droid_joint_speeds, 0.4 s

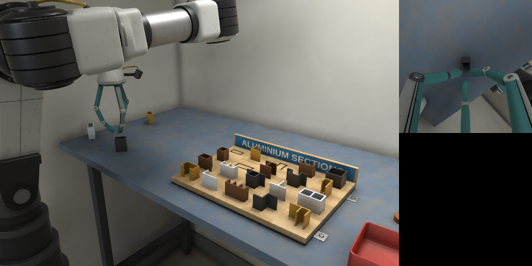R joints 101 5 -96 104 -86 84 76, 353 138 876, 0 0 -100, -93 -37 0, 16, tips 0 -14 200, 12 7 200, -13 7 200. Torso joints 284. Base. Camera -139 -729 1217, 66 67 -35, 71 -71 -2

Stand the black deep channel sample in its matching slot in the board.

[-0.02, 0.00, -0.02, -0.01, -0.02, -0.01, -0.01, 0.84, 0.000, -0.020, 0.000, 0.017, 0.009, 0.000, -0.018, 0.010, 0.000, 0.000, 0.000, 0.000, 0.000]
